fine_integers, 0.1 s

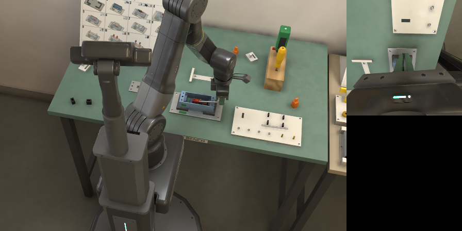R 344 -244 75, 0 -7 -100, -99 -11 1, 5. Base. Camera -758 -253 1432, 59 11 -80, 20 -98 2
34353,-24375,7508,23020,-20633,734,484,0,0,0

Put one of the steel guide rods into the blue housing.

34307,-20101,7567,23222,-20475,866,38,-25,5,-3
